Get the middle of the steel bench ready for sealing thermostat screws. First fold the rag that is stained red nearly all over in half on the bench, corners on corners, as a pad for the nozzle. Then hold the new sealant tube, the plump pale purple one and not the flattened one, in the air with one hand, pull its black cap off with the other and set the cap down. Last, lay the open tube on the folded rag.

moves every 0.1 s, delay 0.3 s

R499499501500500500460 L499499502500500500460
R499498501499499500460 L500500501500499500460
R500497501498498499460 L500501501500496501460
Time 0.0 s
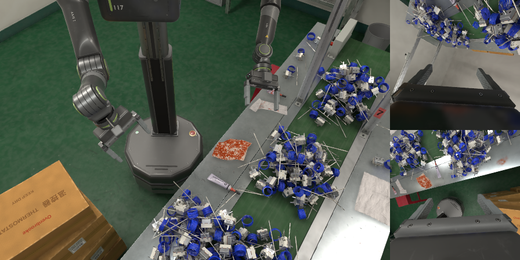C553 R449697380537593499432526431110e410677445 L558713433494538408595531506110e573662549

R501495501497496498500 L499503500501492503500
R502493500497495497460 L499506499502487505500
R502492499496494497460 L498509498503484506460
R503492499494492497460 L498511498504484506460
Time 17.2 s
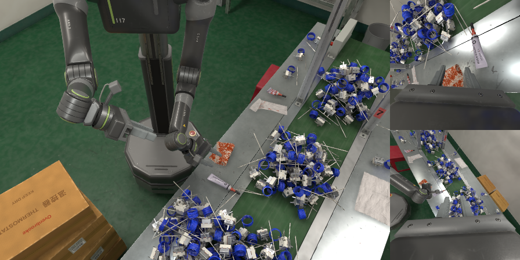C553 R467673373580560504536459416026e404675433 L519771410571570498440560448047e491718483

L506493485481498504500
L506494485482498504500
L507494485482497504500
L507493486481497504500
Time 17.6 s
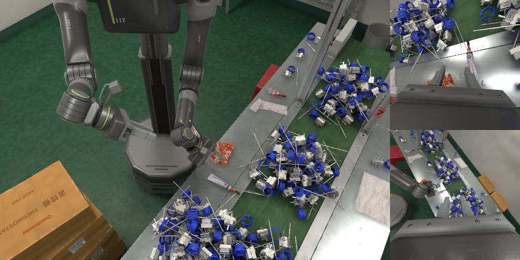C553 R467673373580560504536459416026e404675433 L522769403567572481438539432047e494720487

L506493487482498503500
L505494488484499503500
L504495491488499503500
L502496495493499502500
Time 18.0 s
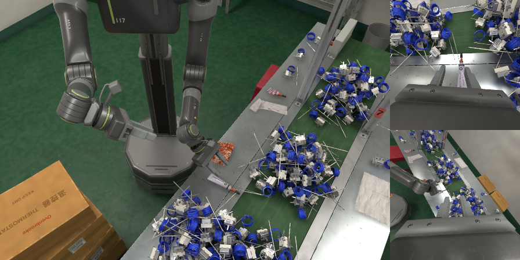C553 R467673373580560504536459416026e404675433 L525766396563569464440514422047e497721489

hold
hold
hold
hold
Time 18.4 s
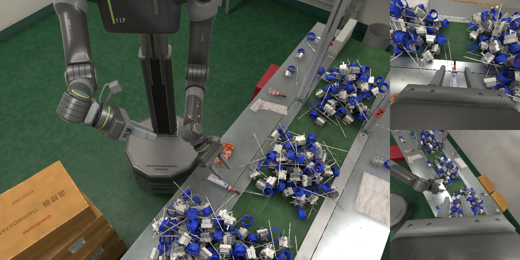C553 R467673373580560504536459416026e404675433 L526764392561565455441500420047e499721490

hold
L499500501
hold
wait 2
L500509501
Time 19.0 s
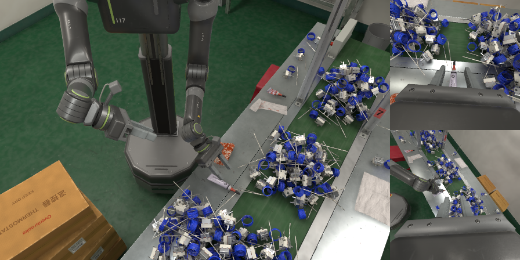C553 R467673373580560504536459416026e404675433 L526765392561565455440500420047e499721490

L501520501499500499500
L503531500
L504538499
L504536499
L504529499500500500476
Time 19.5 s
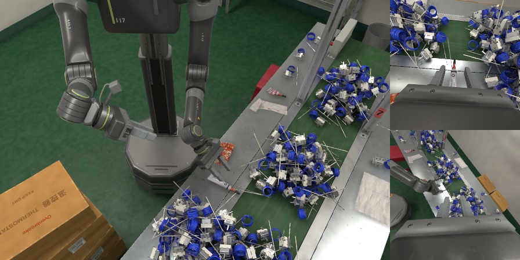C553 R467673373580560504536459416026e404675433 L527771392562564454440500420047e499721489

L503520499
L501513500
L500506500
hold
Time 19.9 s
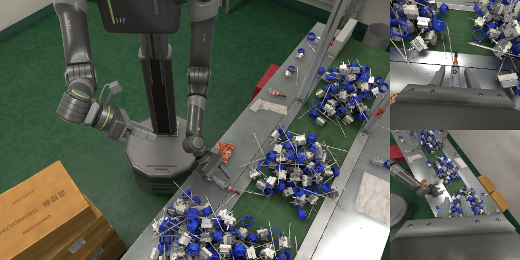C553 R467673373580561504536459416026e404675433 L529786391562564454441500420047e501719482

hold
hold
hold
L500499500500500500497
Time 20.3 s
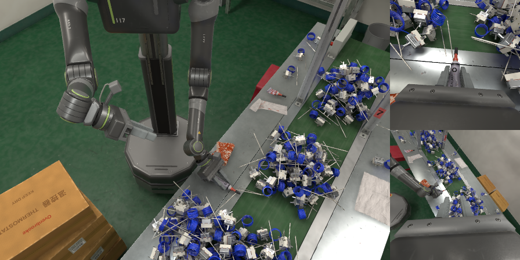C553 R467673373580560504536459416026e404675433 L529789391562564454440500420025e501719481

hold
L500499501
hold
L500498502
L498490503
L496479503500501500500
L492468504500504500500
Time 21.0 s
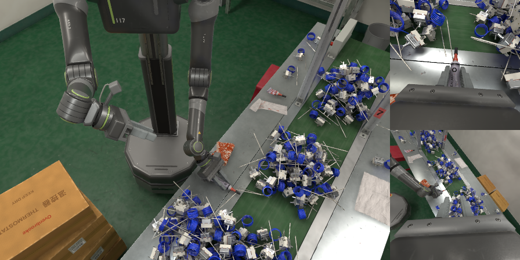C553 R467673373580560504536459416026e404675433 L529789391562564454440500420025e501719481

L489459503499507499500
L488459500499512499500
L489464496500516498500
L489467494500518498500
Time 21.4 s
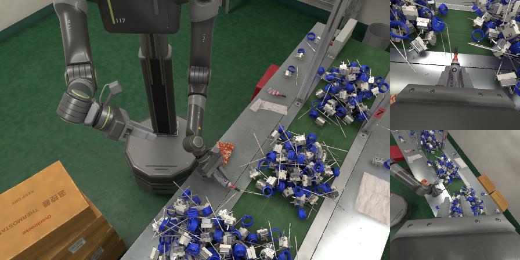C553 R467673373580560504536459416026e404675433 L527778392560564452437500422025e500721490

L488468493499519499500
L488469494499519499500
L488468495499519498500
L488468495499519498500
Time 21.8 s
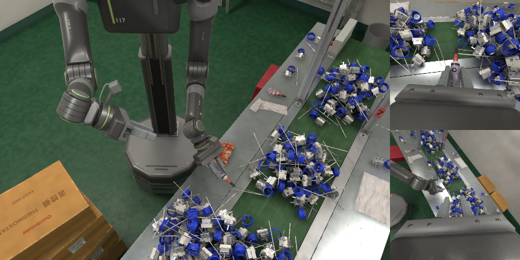C553 R467673373580560504536459416026e404675433 L522763390548563438420501439025e500722498

L488469495500519498500
L487469495500519498500
L488469496500519498500
L487468496499519499500
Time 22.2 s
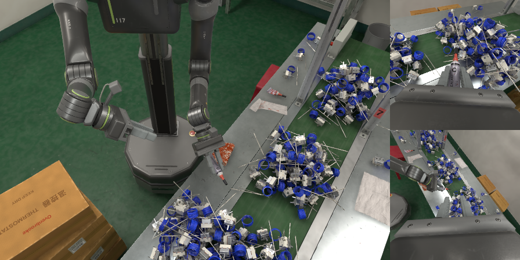C553 R467673373580560504536459416026e404675433 L517749387529561427406502465025e504723501

L487468496499519499500
L487468497500518499500
L487468497500518499500
L487469497499519498500
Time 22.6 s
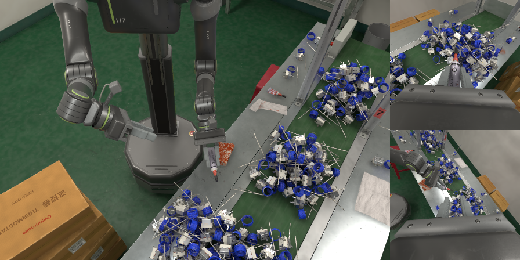C553 R467673373580560504536459416026e404675433 L511735385508561421400504493025e512722499

L487469497499519498500
L487469498500519499500
L487468498500519499500
L488468499500519499500
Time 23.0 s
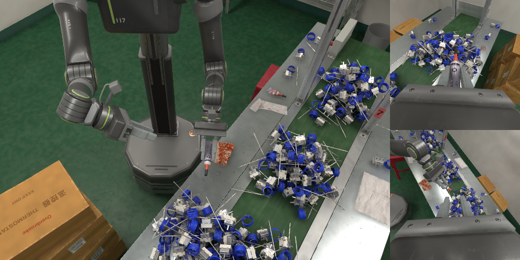C553 R467673373580560504536459416026e404675433 L506722384487560421402507521025e522720492

L487468499499519499500
L487468499499519499500
L487468499500518499500
L487468499500518499500
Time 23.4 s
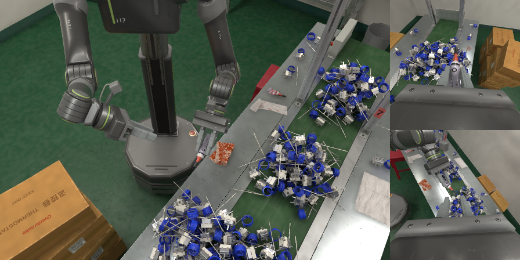C553 R467673373580560504536459416026e404675433 L501708382466561428413509548025e535713481

L488469500500519499500
L488469500500519499500
L488468500499519499500
L488468501499518499500
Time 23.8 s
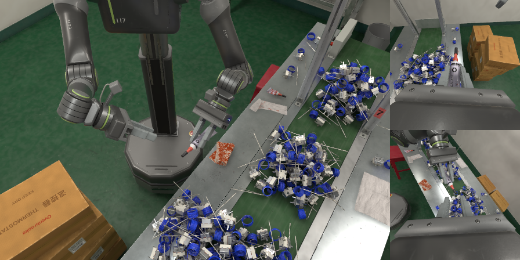C553 R467673373580560504536459416026e404675433 L495695381448561440430510570025e543704469

L489471501500517499500
L491477501500514499500
L494483501499509499500
L496491501499505499500
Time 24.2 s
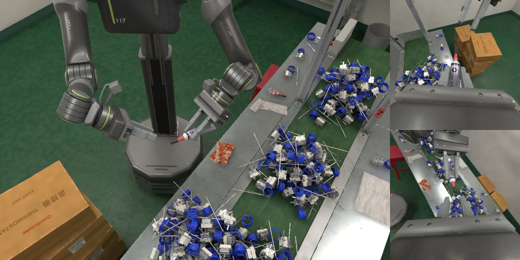C553 R467673373580561504536459416026e404675433 L491682381435562456452512587025e545694456

L498496502500502500500
hold
L499499501500499500500
L499500501
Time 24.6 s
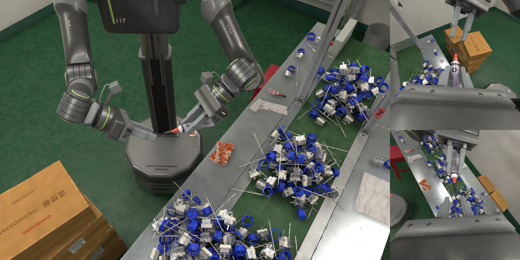C553 R467673373580560504536459416026e404675433 L489676381430562464464513593025e545690452

R499499502
R505499504
R512500507
R517500509
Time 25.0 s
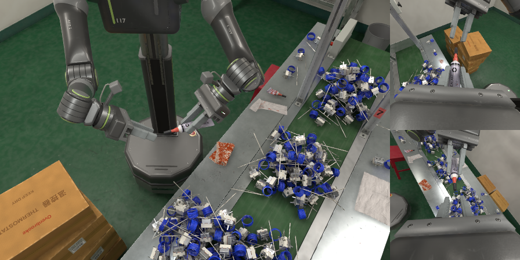C553 R467673373580560504536459416026e404675433 L489676381430562464464512592025e545691452

R520500510500501501500
R517500509
R512500507500500500500
R505500504
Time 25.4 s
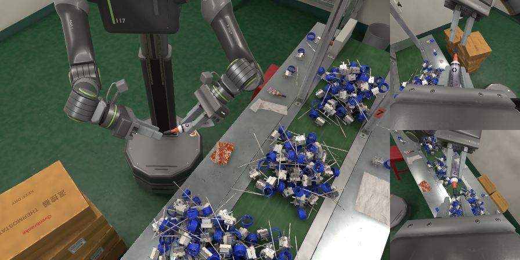C553 R473674375579561504536459416026e409676435 L489676381430562464464512592025e545691452

R500499502
hold
R498499502500500500483
R499499502
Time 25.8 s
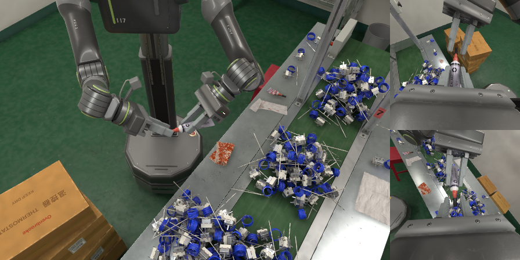C553 R478674377579561504535459416026e412676436 L489676381430562464464512592025e544691452

hold
hold
hold
hold
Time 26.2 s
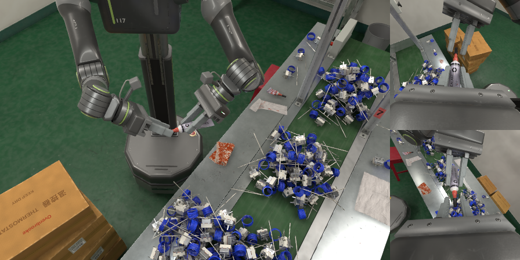C553 R478674377579561504535459416023e412676436 L489676381430562464464512592025e545691452

R496499501
R493498500500500500497
R487498497
R483498496
R483498496
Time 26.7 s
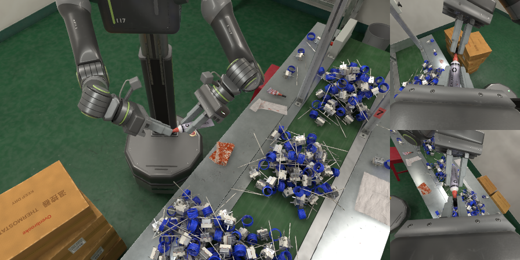C553 R478674377579561504536459416010e411676435 L488676381430562464464512592025e544691452

R484498496
R488498497
hold
hold
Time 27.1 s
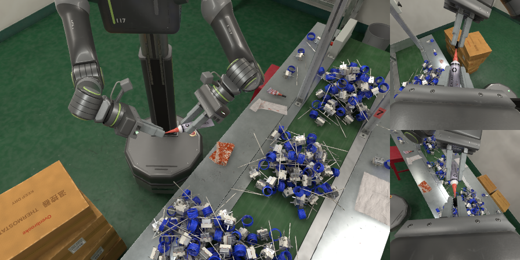C553 R471673375579561504535460416010e407675434 L489676381430562464464512592025e545691452

hold
hold
R497503497501504499500 L501501505500499500496
R495508492502508498500 L504505510500497500509
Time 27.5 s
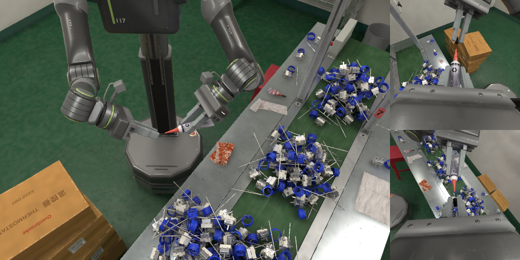C553 R469673374579561504536460416010e406675433 L489676381430562464464512592025e545691452

R493512488503512497500 L509509515501494500500
R492515484504515497500 L512511518501493501500
R491518482504517497500 L514513521501492501500
R491518481504517496500 L515515523501491501500
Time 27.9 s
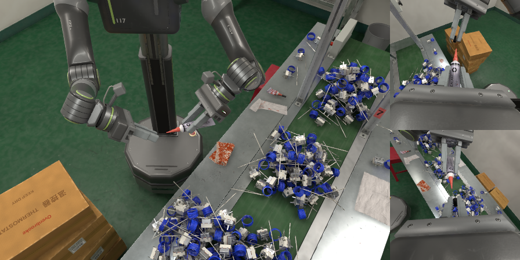C553 R468676371580560499528461412010e404678435 L490678383432562462460512591025e548692457

R491518481504517496500 L516516524501491501500
R490518481504517497500 L516516524502491501500
R490518481504517497500 L516516523502491501500
R490519481505517497500 L516516523501491501500
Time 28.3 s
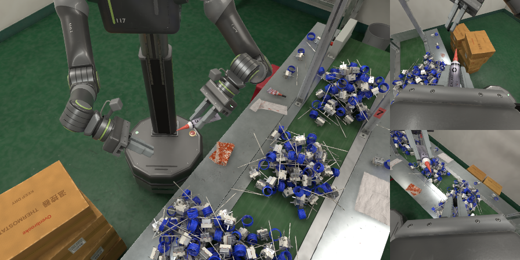C553 R465684362581556482503466406010e402683438 L497684392436562454449510585025e559695472

R490518481504517496500 L516516524501491501500
R490518482504517496500 L516516524501490501500
R490518482504518497500 L517516524501490501500
R490518482504518497500 L517516524502491501500
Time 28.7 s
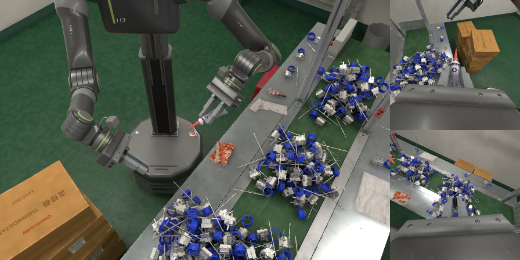C553 R461692353577554466477473406010e401687440 L505692402442562447437507577025e569692490

R489519482504517497500 L517516524502491500500
R489518481504517496500 L516516524501490500500
R489518481504517496500 L516516524501490501500
R489518482505517497500 L516516524501491501500
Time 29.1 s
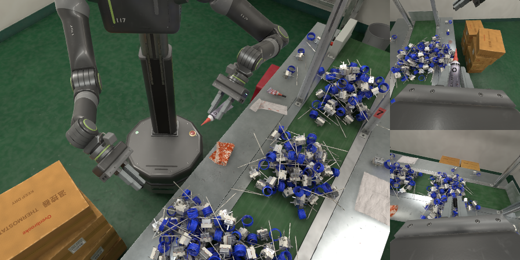C553 R456701345568553450452481415010e402689442 L513699412449563441426504567025e577685507

R489518483505517497500 L517516524501491501500
R489518483504517497500 L517515523502491501500
R489518483504517497500 L514513521502492500500
R489517483504516497500 L512511518501493500500
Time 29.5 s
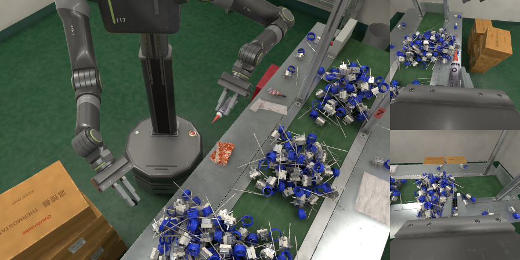C553 R452710336557553437430490429010e403688441 L521707422458563435417502556025e582675523

R491513488503513497500 L509508514500494500500
R493508493502509498500 L506506510500496500500
R496504498 L502502506
hold
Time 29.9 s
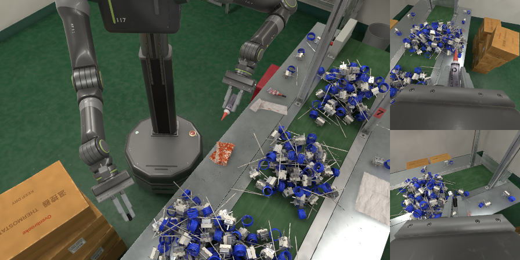C553 R447718328543555428415498447010e405683438 L528713430465564432411500546025e583668532

hold
hold
hold
hold
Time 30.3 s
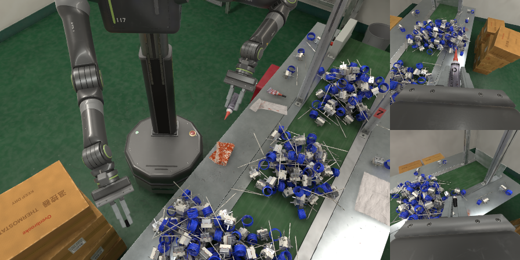C553 R446720326540556427412500452010e405682437 L529714432466564431410500544025e583668533

R499498503
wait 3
R499499502 L499500502
R499502502e501500497 L499503502e499507499
R499507502e501506498 L499508501e500511498
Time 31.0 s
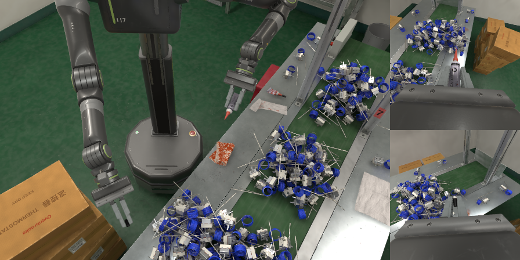C553 R446720327540556427412500452010e405682438 L529714432466564431410500544025e583668533

R498513502e501511498 L499513501e501515497
R499517502e501515498 L499517501e501519498
R499521502e501516497 L499521501e499524499
R499524502e501516497 L499524501e496530501
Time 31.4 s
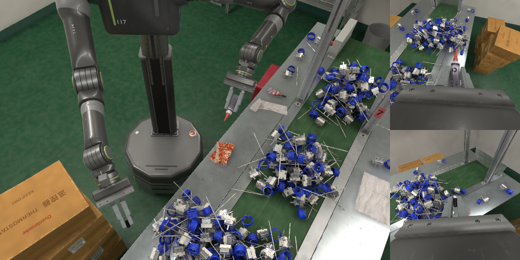C553 R446724327540556427412500452010e405686438 L529718432466564431410500544025e583672533

R498522502e501516497 L499523502e497528501
R498521502e501516497 L499521502e498525500
R498520502e501516497 L499519501e499523499
R499517502e501516498 L499518501e501520497
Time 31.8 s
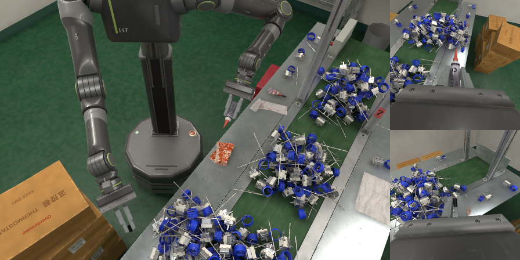C553 R446734326540556427412500452010e405695437 L529729432466564431410500544025e582683534

R499517502e501517498 L499518501e501520498
R499520502e501516498 L499519501e500522499
R499519502e501517498 L499519501e500521498
R499518502e501517498 L499519501e500521498
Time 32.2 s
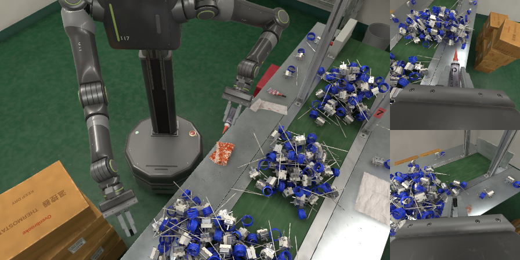C553 R446743326540556427412500452010e405703437 L529738432466564431410500544025e582692534

R499518502e501517498 L499518502e501520498
R499519502e501517498 L499519502e500521499
R499520502e501517498 L499520501e499523499
R499519502e501517498 L499519501e500521498
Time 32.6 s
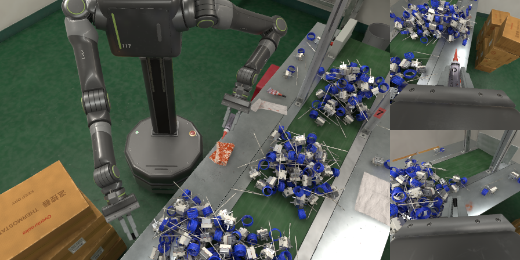C553 R446752326540556427412500452010e405712437 L529747432466564431410500544025e582701534

R499518502e501518498 L499518501e501520498
R499519502e501517498 L499520501e499522499
R499520502e501517498 L499520501e499522499
R499519502e501518498 L500519501e500521499
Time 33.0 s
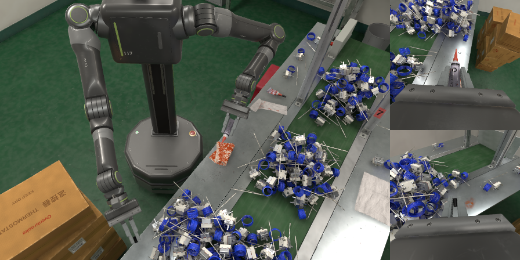C553 R446761326540556427412500452010e405722437 L529756432466564431410500544025e582711534

R499518502e501517498 L500519501e500521498
R499518502e501517498 L499518501e500520498
R499518502e501517498 L499518502e501520498
R499518502e501518498 L499518502e501520498
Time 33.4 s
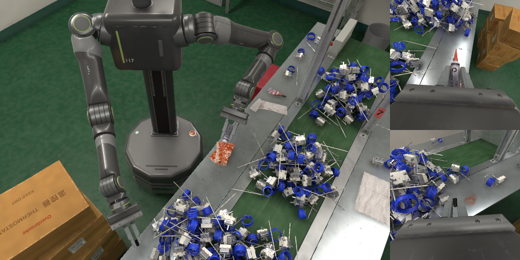C553 R446771327540556427412500452010e405731437 L529765432466564431410500544025e581720534

R499516502e501519499 L499516501e503516497
R499511502e501517499 L499511501e505510495
R499506502e501509499 L499506501e503507497
Re501501498 Le500505499
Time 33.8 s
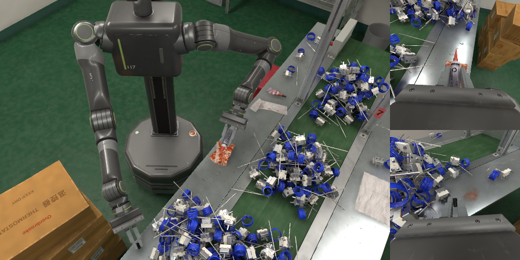C553 R446779327540556427412499452010e405740437 L529773432466564431410500544025e582728533

hold
hold
L500500501
R499500501
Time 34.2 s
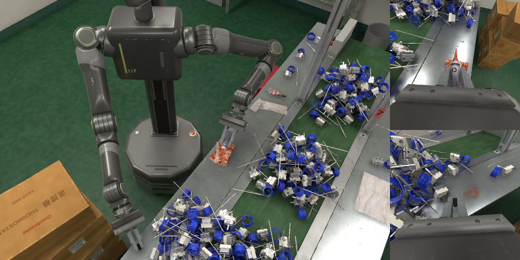C553 R446780327540556427412499452010e405743438 L529775432466564431410500544025e583729533

R499500501
R498505501
R498510501
R499513501
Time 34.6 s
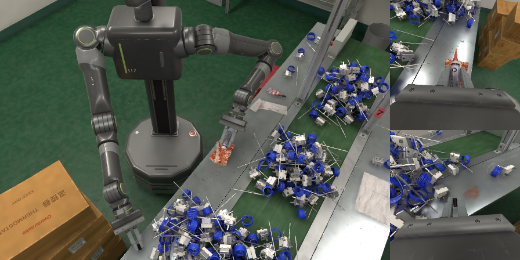C553 R446781327540556427412500452010e405743437 L529775432466564431410500544025e583729533

R499512501501501500512
R499510502
R499507502500500500500
hold
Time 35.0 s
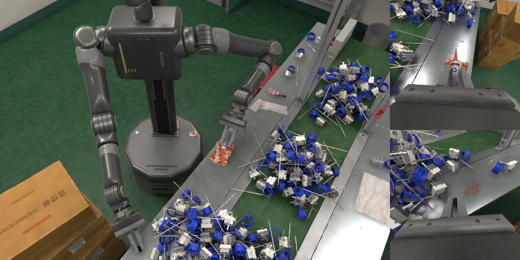C553 R446787326539556427412500453010e406740436 L529775432466564431410500544025e583729533

hold
hold
hold
hold
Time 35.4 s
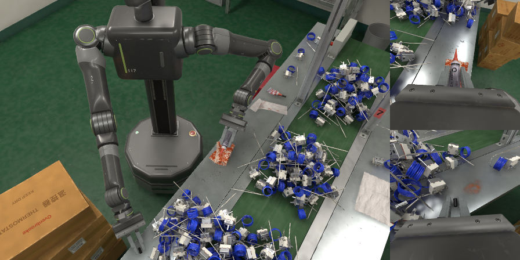C553 R446788326539556427412500453022e406738434 L529775432466564431410500544025e583729533

hold
R500494504 L499506501
R499488506 L499513501
R495481509 L500519501
R492477513 L500522502500500500513
R489478518 L499519502
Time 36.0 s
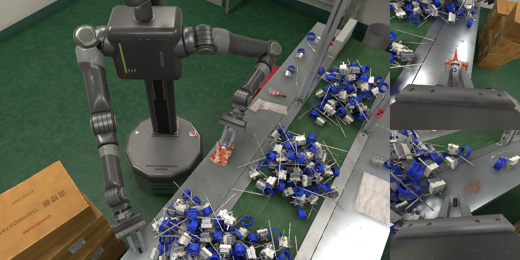C553 R446787326539556427412500453022e406741436 L529778432466564431410500544025e580734535

R487479523 L499514501
R485478527 L500508500
R484477528
R486480524
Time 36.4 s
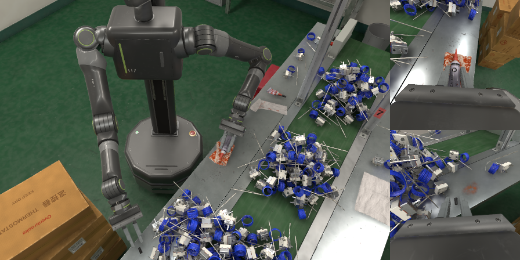C553 R443778333539556427412500453022e403753445 L529786432466564431410500544025e572745538

R490485518
R494492510 L499499501
R498497503
hold
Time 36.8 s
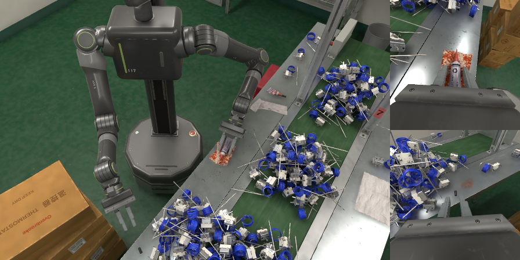C553 R437770344539556427412500453022e402761453 L529788432466564431410500544038e572745538

hold
hold
hold
R499499500
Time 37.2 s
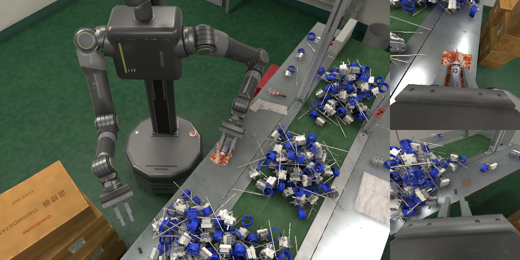C553 R436769345539556427412500453022e402762453 L529788432466564431410500544038e572745538

hold
R500499500
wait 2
R499500501
L499495501
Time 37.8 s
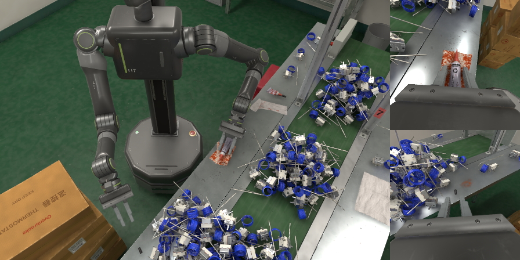C553 R436769345539556427412500453022e402761453 L529788432466564431410500544038e572745539

L500488501
L500479500
L500471499
L502467497
L503466493
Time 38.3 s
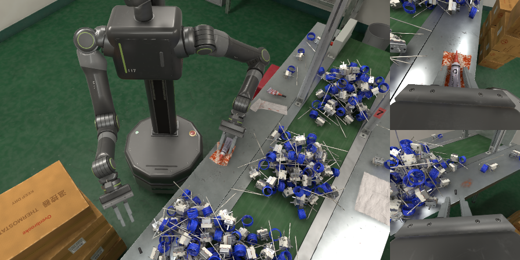C553 R436769345539556427412500453022e402761453 L529784432466564431410500544038e576740537

L504469492
L503473492
L502479495
L501486497
